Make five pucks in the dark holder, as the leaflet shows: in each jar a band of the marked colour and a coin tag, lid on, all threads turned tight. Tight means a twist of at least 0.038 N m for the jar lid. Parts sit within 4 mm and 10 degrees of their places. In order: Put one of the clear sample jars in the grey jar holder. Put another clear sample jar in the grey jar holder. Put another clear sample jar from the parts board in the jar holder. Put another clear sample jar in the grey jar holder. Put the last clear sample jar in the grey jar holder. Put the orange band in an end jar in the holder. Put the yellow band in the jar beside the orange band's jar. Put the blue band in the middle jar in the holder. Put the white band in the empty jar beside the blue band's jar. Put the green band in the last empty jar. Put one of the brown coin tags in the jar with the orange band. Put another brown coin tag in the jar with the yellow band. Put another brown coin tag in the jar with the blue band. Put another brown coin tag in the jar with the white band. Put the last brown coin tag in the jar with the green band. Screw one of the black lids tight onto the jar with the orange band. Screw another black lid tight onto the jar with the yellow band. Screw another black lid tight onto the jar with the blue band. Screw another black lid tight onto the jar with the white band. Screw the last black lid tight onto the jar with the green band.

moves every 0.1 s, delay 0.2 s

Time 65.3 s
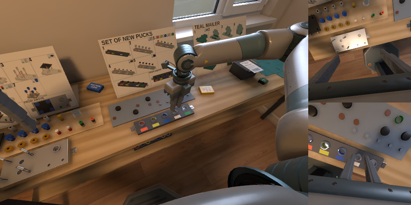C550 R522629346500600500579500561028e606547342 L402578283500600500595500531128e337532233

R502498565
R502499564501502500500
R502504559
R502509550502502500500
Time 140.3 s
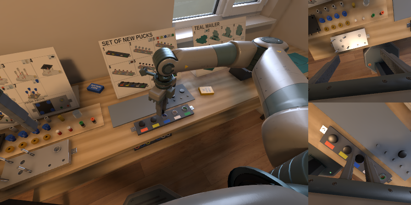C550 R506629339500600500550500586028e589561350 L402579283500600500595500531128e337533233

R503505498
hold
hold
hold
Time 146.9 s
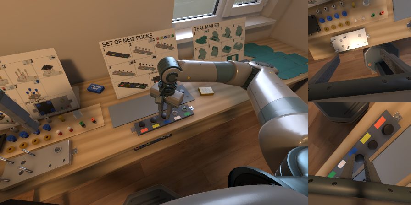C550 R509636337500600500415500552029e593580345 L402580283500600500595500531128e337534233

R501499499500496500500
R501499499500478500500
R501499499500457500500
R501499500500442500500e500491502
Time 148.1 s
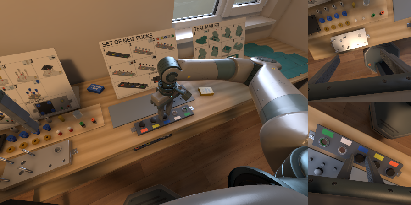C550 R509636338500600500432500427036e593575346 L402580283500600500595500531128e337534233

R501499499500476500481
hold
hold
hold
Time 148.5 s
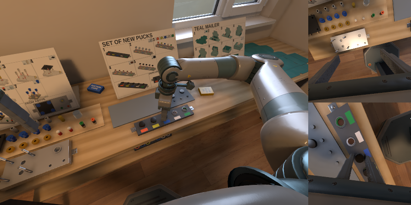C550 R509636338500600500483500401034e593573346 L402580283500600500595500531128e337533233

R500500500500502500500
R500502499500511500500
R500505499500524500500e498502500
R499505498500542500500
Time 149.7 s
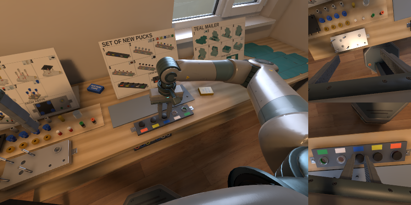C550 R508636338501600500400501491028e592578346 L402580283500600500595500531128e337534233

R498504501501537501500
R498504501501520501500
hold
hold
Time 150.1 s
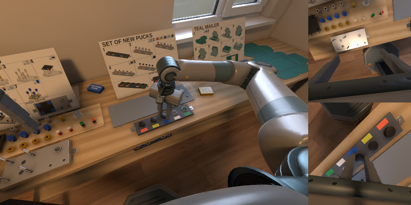C550 R508636338501600500412501548028e591580346 L402580283500600500595500531128e337534233

hold
hold
R500502500
R502500499500500501510
R502499499500500501508
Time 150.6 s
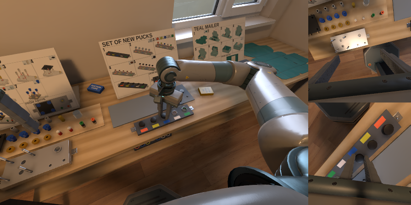C550 R508636338501600500415501552028e591580346 L402580283500600500595500531128e337534233

hold
R502498498
R501497498
R501492499501498500500
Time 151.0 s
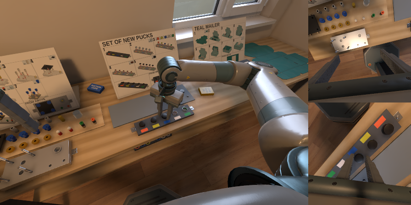C550 R509636338500600500415500552036e592580345 L402580283500600500595500531128e337533233

R501485502500492500500
R503482508500477500500
R506483514500461500503e506481502
R508489519500448500500e512467502
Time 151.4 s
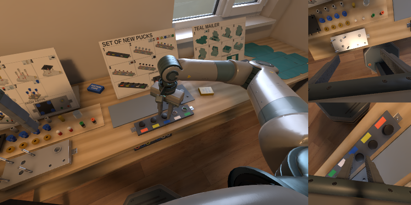C550 R509634338500600500413500549036e592579345 L402580283500600500595500531128e337533233

R509493523500443500500e512461502
R510496525500440500500e512469500
R511498526500439501500e512482497
R511499526500438501500
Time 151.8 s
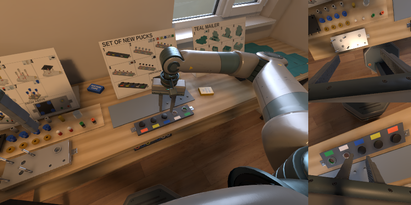C550 R511630344500600500400500499039e595570346 L402580283500600500595500531128e337534233

R511499527500438501500
R510500527501437500500
R510499527501437500500
R510499527501437500500
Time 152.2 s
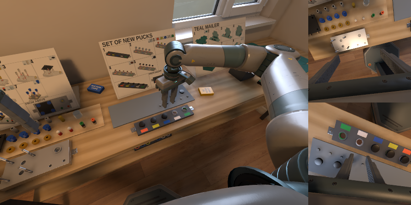C550 R514629352500600499420500440039e599565345 L402580283500600500595500531128e337534233

R511499527500437500500e504494499
R511500527500438500500e504494499
R511501527501438500500e503496499
R510503525501439500500e500499500
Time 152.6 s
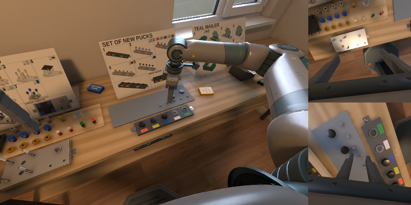C550 R517629362500600500490500400039e600564345 L402580283500600500595500531128e337534233

R508507521501443500500e500501500
R506510517500453500500
R505513511500468500500
R503513506500482500500
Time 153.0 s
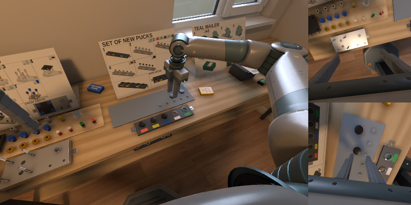C550 R520630370500600500551500414039e601562344 L402580283500600500595500531128e337534233

hold
hold
R500500500501499500500
hold
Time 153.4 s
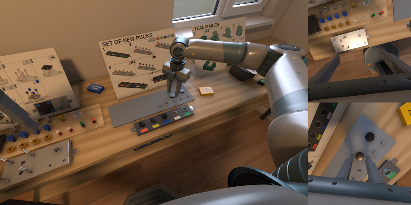C550 R521635374500600500579500438039e601564344 L402580283500600500595500531128e337533233

hold
R501504499
R501508499
R501510499
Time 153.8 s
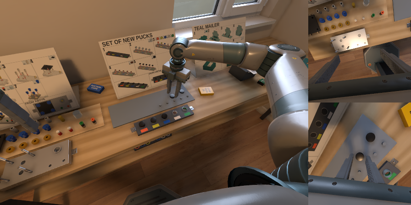C550 R521635374500600500579500439039e601564344 L402580283500600500595500531128e337533233

R501509500
hold
hold
hold
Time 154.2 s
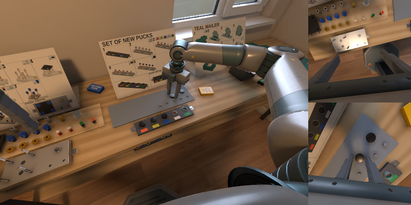C550 R522638374500600500579500439039e601565344 L402580283500600500595500531128e337533233

R500499499500500500478
hold
hold
hold
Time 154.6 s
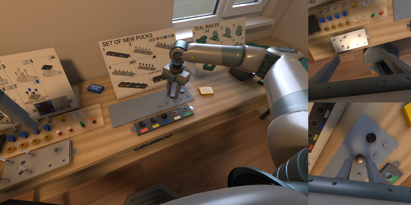C550 R522639375500600500579500439039e601566344 L402580283500600500595500531128e337533233

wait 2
R501491498
R501483497500496500500
R500476491500481500500
R500475483500465500500
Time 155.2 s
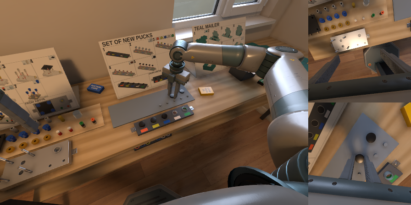C550 R522638374500600500579500439028e601565344 L402580283500600500595500531128e337533233

R500479473500451500500
R501486465499443500500e509492496
R501492460499440500500e508494496
R501496458499438500500e508496496
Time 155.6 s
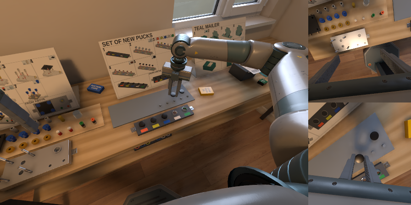C550 R521630368500600501597500477028e603562344 L402580283500600500595500531128e337533233

R500498457500438500500e505498497
R500500458500440500500e503498498
R500502462499445499500
R501506468499452499500
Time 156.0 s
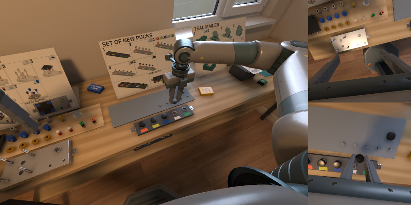C550 R522629356500600501592500539028e606560342 L402580283500600500595500531128e337534233

R501509478499465500500
R501511486500478500500
R500509493
R500505496500496500500
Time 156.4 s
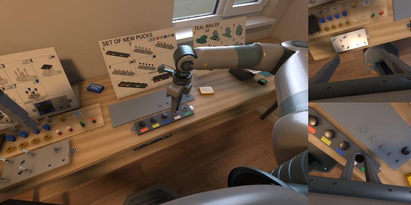C550 R522630345500600500555500583028e607560342 L402579283500600500595500531128e337533233

hold
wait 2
R500500500
R500502500
R500504500
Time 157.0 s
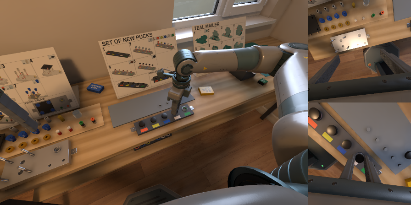C550 R522632344500600500547500588028e607561342 L402579283500600500595500531128e337533233

R500505499
hold
hold
hold
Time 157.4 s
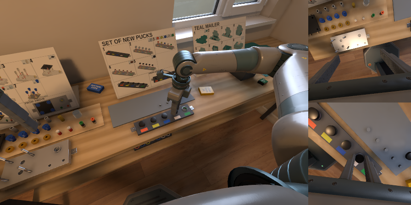C550 R522634344500600500548500588028e607562342 L402579283500600500595500531128e337533233

hold
R501502499500505500500
R501503499500514500500
R501503500500532500500
R501502500500549500500
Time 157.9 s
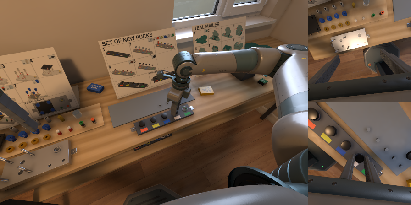C550 R522634344500600500550500586028e607562342 L402579283500600500595500531128e337533233

R501502500500561500500
R501502500500567500500e501505499
R501502499500568500500
R501502499500569500500
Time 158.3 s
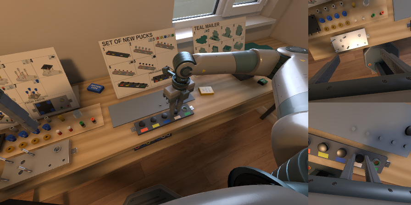C550 R522635344500600500588500547028e607564341 L402579283500600500595500531128e337533233

R501502499500569500500
R501502499500569500500e501507499
R501502499500568500500
R501502499500568500500
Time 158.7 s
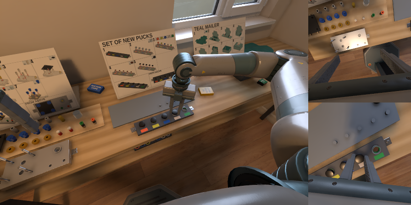C550 R522635344500600500595500469028e607567341 L402580283500600500595500531128e337534233

R501502499500569500500e501505499
R500502499500569500500
R500502499501569500500
R500502499501569500500
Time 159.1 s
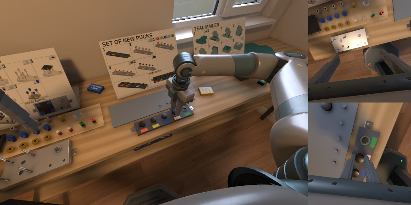C550 R522635344500600500544500410028e607568341 L402580283500600500595500531128e337534233

R500502499501569500500e501507499
R500502499500569501500
R500502499500568501500
R500502499500568500500
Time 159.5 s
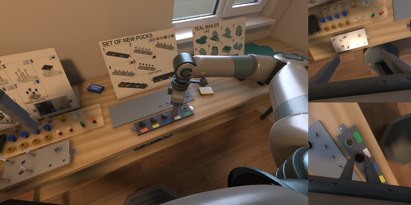C550 R522636344500600500465500406028e607570341 L402580283500600500595500531128e337534233

R500502499500569500500e498505500
R500502499500569500500
R500502499500569500500
R500502499500569500500
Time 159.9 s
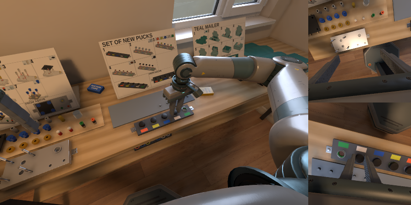C550 R522636344500600500409500459028e607572340 L402580283500600500595500531128e337534233

R500502499500569500500
R500502499500565500500
R501502499500546500500e498503500
R501502499500525500500
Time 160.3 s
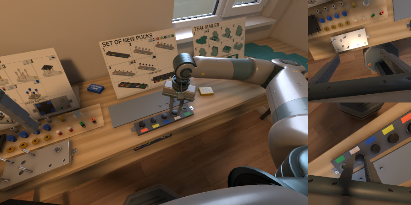C550 R522636344500600500404500528028e607574340 L402580283500600500595500531128e337534233

hold
hold
hold
hold
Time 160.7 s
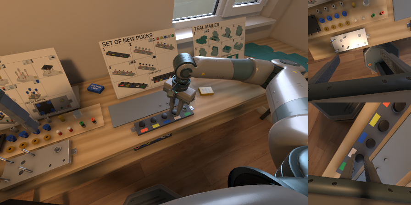C550 R522635344500600500423500564028e607575340 L402580283500600500595500531128e337533233

R501500499
R501499499500500500510
R501499499500500500508
R501499500500496500500
R500498500500478500500
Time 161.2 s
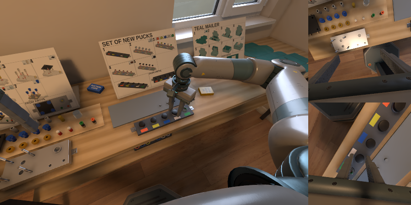C550 R522635343500600500423500564038e607574340 L402580283500600500595500531128e337533233

R500499500500457500500
R500499499500442500500
R501499499500436500500
R501499500500434500500e501494501
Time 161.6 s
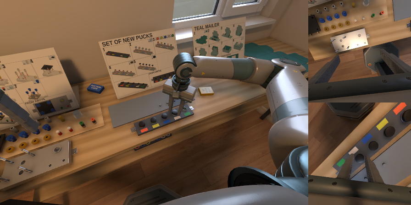C550 R522635344500600500411500546036e607574340 L402580283500600500595500531128e337533233

R501499500500433500500
R500499500500433500500
R500500499500433500500
R500499499500433501500e501493501
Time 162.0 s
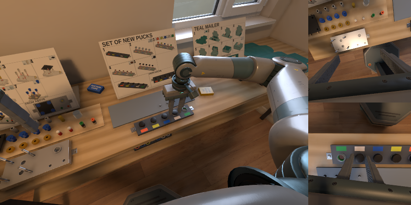C550 R522636344500600500407500463036e607573340 L402580283500600500595500531128e337534233

R501499499500437501500
R501499499500455501500
R501499499500476500482
hold
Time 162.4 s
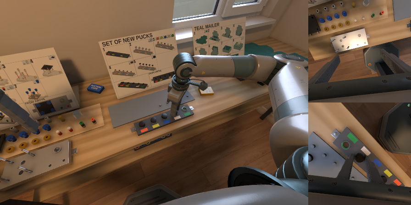C550 R522635344500600500451500413036e607570340 L402580283500600500595500531128e337533233

hold
hold
R500500499500502500500
R500502499500511500500
R499505499500524500500
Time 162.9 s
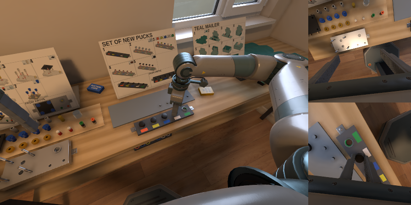C550 R522635344500600500471500404028e607570340 L402580283500600500595500531128e337533233

R499505498500542500500
R498504498500557500500
R497504498500566501500e496507500
R496504499500570501500e497507500
